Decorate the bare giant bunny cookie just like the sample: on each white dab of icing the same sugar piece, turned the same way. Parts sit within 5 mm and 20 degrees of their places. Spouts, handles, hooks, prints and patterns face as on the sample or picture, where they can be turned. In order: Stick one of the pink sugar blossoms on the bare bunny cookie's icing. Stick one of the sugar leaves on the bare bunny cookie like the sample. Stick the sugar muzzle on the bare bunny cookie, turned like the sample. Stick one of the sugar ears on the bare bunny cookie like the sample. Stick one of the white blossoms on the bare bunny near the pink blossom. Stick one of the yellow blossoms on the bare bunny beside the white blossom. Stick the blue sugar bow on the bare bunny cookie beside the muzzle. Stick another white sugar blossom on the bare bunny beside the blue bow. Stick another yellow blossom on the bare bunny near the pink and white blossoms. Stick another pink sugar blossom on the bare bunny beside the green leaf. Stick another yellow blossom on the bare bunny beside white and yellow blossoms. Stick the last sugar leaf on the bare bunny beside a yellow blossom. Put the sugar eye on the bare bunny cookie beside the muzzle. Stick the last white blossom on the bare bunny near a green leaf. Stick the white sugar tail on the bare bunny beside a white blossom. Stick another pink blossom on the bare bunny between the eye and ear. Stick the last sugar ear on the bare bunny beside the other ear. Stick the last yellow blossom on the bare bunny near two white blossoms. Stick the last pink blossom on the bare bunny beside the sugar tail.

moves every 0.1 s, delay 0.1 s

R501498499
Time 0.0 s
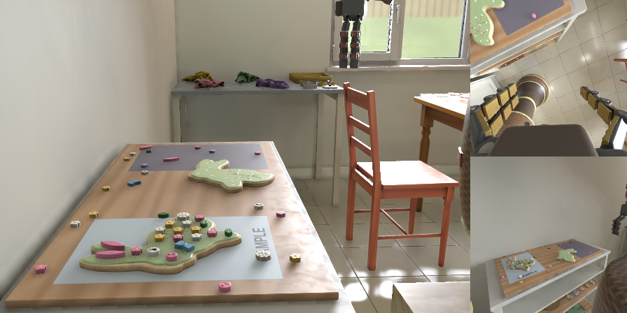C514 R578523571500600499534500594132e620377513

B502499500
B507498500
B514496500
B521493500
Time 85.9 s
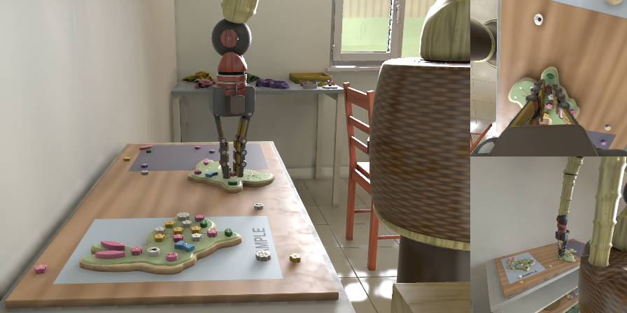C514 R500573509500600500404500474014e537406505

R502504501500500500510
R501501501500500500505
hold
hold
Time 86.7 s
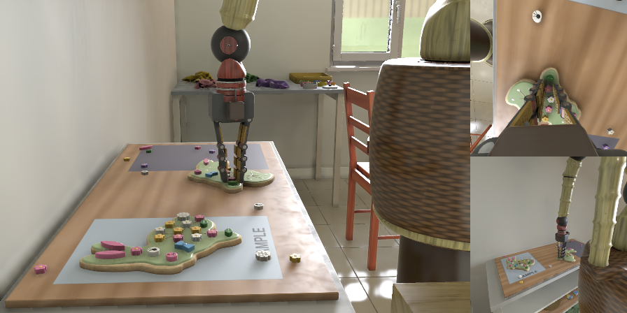C514 R499576509500600500404500474020e535408505

R502492500
R502486500500500501507
R502484495500501501500
R505488488500502500500
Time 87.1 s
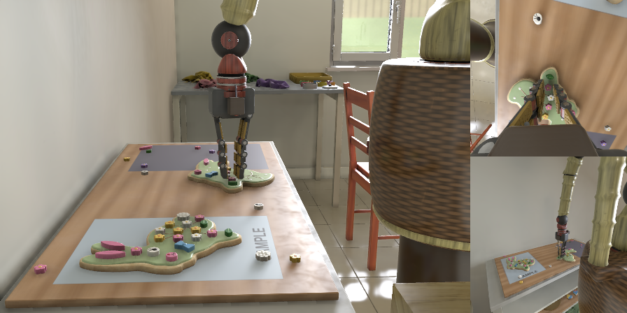C514 R500573508499600500404500474020e537406505

R508491476500503500500
R511493464500505500500
R514495454500506500500
R515496448499507500500
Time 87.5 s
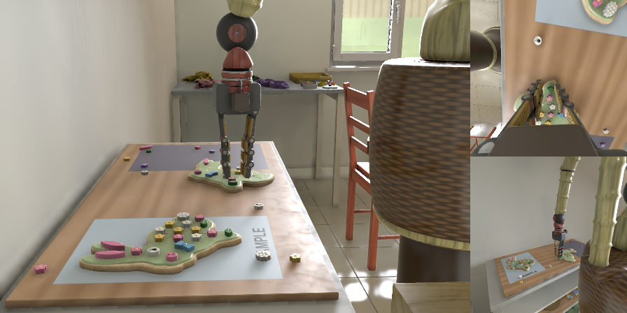C514 R502570499500600501402500478027e539402499

R516497445499507500500
R517497445499508500500
R516498445499508500500
R516498445499507500500
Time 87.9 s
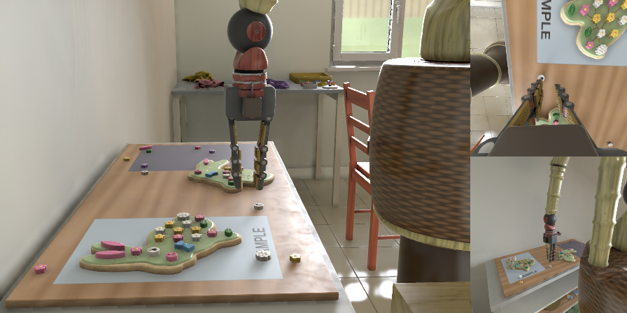C514 R509569475499600501401499490027e543401484

R516498445498507499500
R517498445498508499500
R517499445499508500500
R516500444499507500500
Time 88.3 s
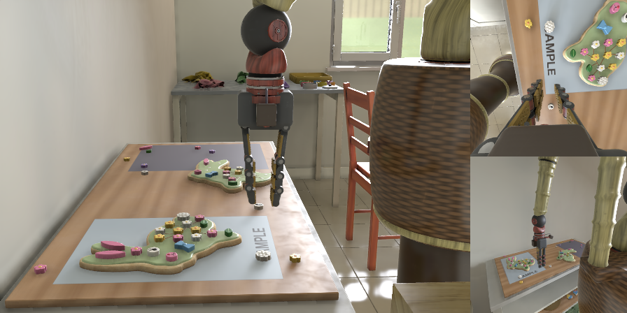C514 R514569455500600501400500499027e547401469

R516500444499507500500
R516501446498508499500
R515502450498507500500
R513503457499506500500
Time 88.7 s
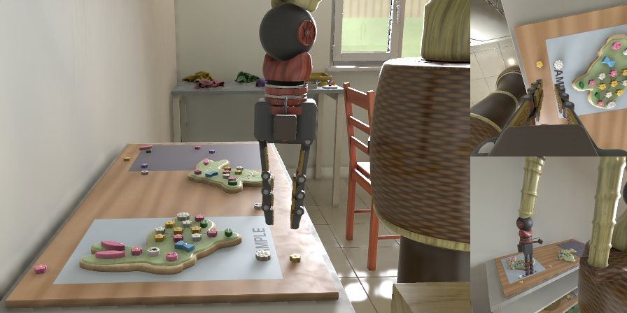C514 R521570430500600501401500511027e553403454

R509505470499504500500
R506506481
R503505492499501499500
hold
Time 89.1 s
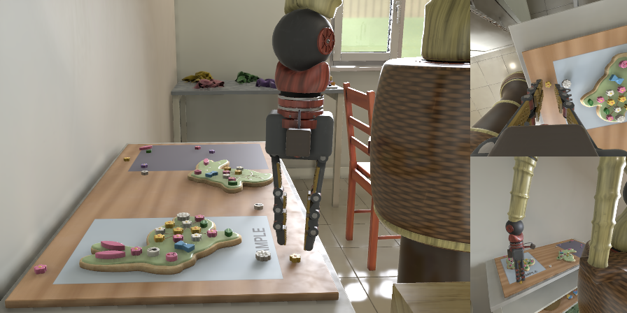C514 R524573418499600501401499516027e555406446

hold
hold
hold
R501503502499502501500
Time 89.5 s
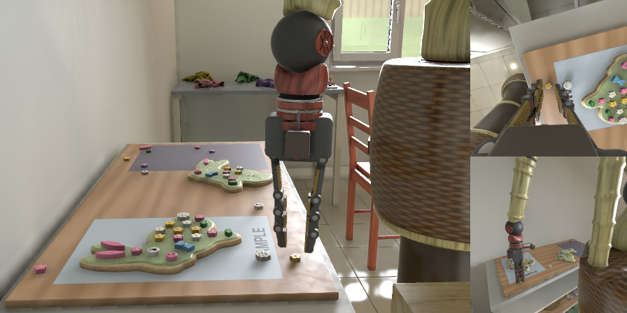C514 R524573418500600500401500516027e555407445

R501508503
R502511503500502500500
R501510501500501500485
R501507500
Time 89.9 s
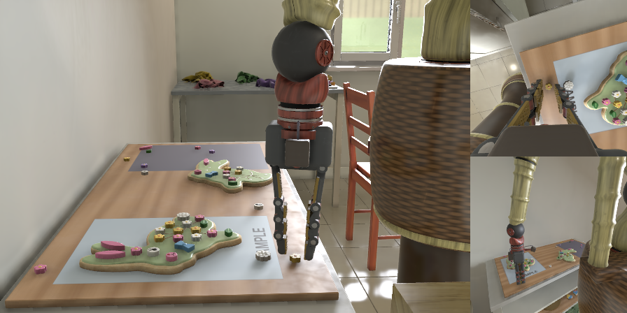C514 R524577419500600500402500519027e554409445

R501505501
hold
hold
hold
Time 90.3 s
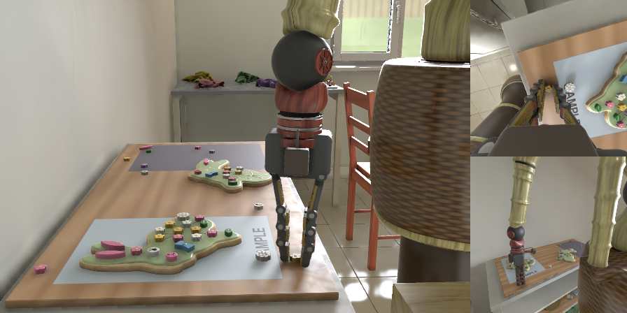C514 R524579419500600500402500519016e553411444

hold
R501490500
R501481501500500500495
R500479505500501500500
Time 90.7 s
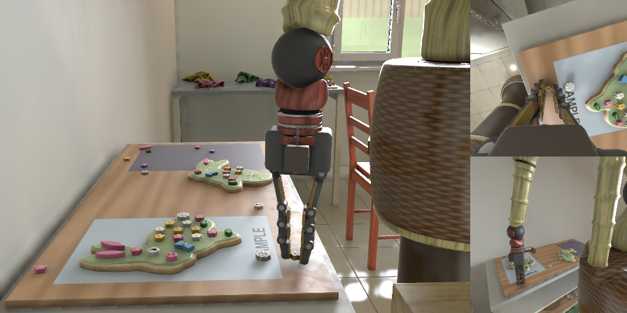C514 R524577419500600500402500519015e553411444

R499484513500502500500
R497489524500503500500
R493491535500505500500
R491493545500506500500
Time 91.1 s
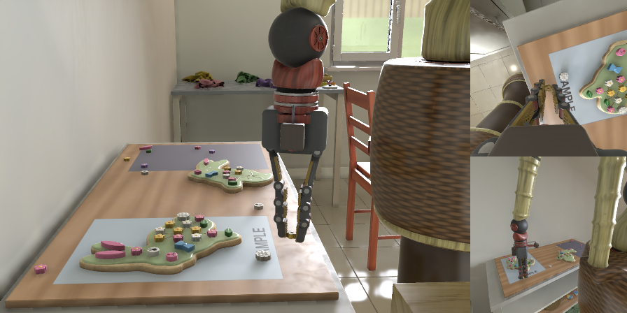C514 R523571425500600499402500522015e554405449

R490494551501507500500
R491495553501507500500
R491496553501507500500
R491497553501508500500
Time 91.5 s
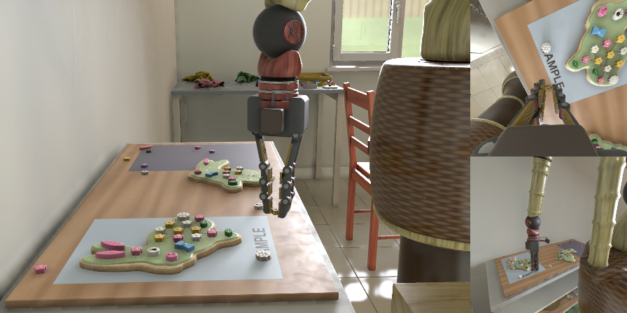C514 R518569446500600499405501531015e550402461

R490498553501508501500
R490498554501507501500
R491498554501507500500
R490498554501507500500
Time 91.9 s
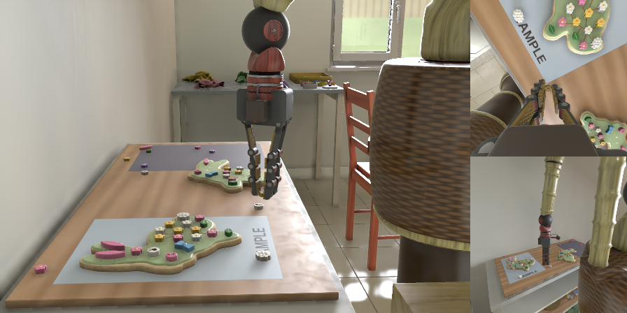C514 R514569467500600499409500541015e546400476

R490499553501507500500
R490499553501508501500
R490499553501508501500
R490499554501507500500
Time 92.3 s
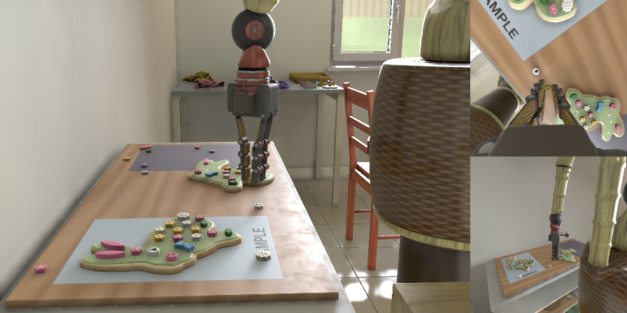C514 R510569489500600499414500551015e543400490

R490499553501507500500
R491499549501507500500
R493500542502506500500
R495501530502504500500
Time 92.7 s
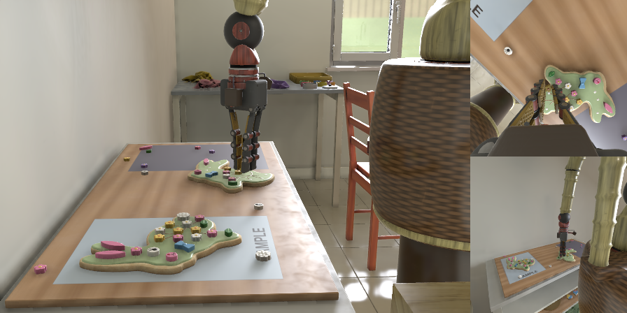C514 R506569509500600499419501559015e542401505

R497502518501502500500
R499501508
hold
R501498501
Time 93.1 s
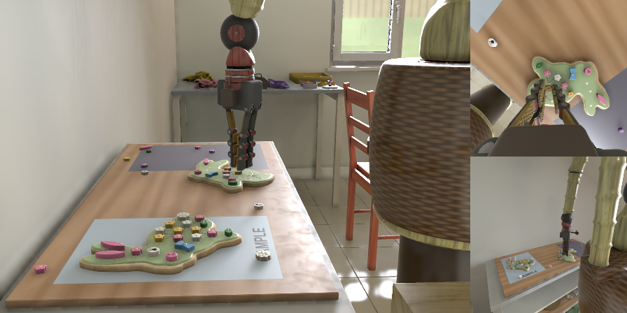C514 R504570516500600500421500561015e541403510

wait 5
R501499500
hold
hold
hold
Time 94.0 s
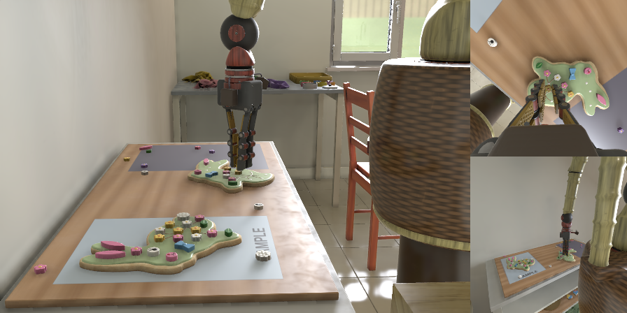C514 R504570515500600500421500561015e540403510

R500503501500501500500
R500508501
R501510501500501500500
R502509500
R501506500
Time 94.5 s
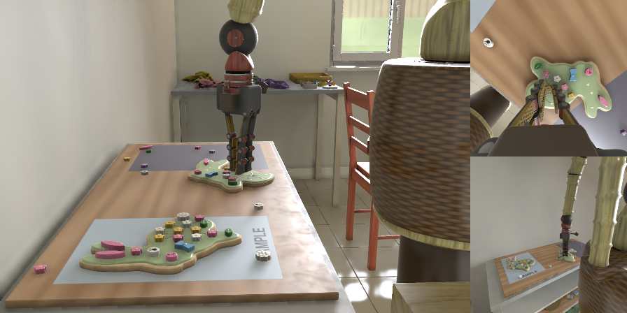C514 R504573516501600500422501562015e539405510

R501504500500500501510
R501501501500500501505
R501500501
hold
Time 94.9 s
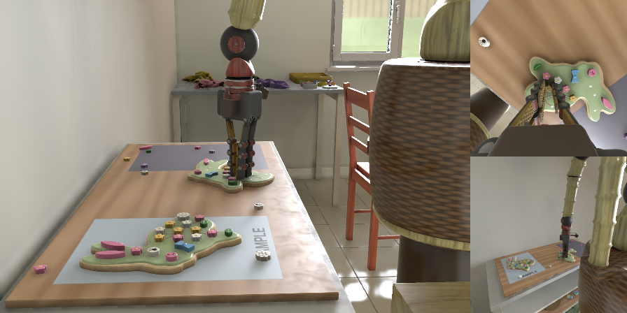C514 R504576515500600500422500562015e538407510

hold
hold
hold
hold
R502492500
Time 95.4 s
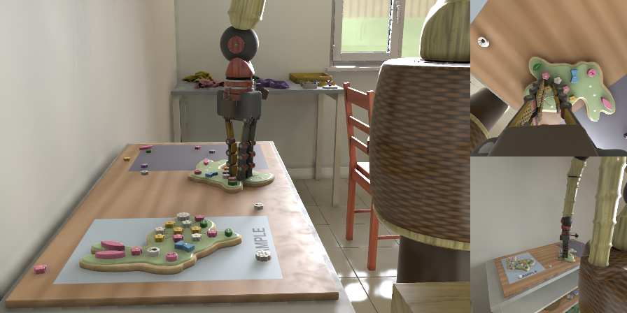C514 R504576516500600500422500562020e537407510

R501486501500500500503
R498484505
R494488510
R486492518
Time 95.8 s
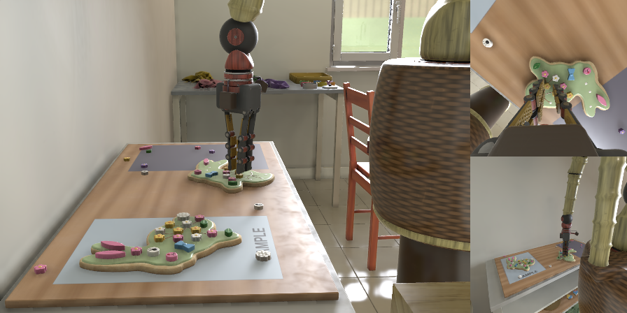C514 R503572517500600500422500562020e539404510

R478494526
R471494534
R468495538500499500500
R468496540
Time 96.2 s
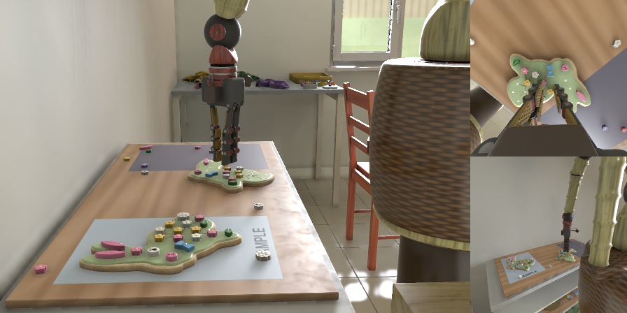C514 R493570528500600500422500562023e538405516

R467496540
R467497539501499501500
R467497539
R467498539
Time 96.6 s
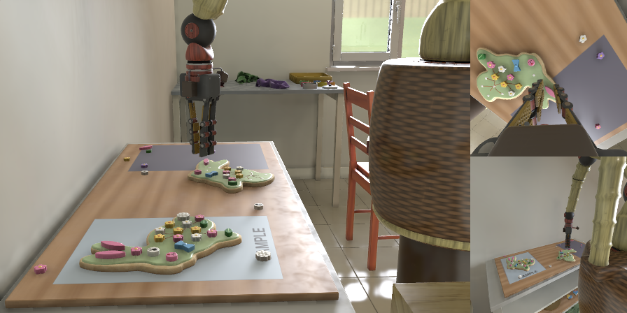C514 R479569544500600499421500561023e534411525

R466497540
R467498540
R467498540501499501500
R467499539
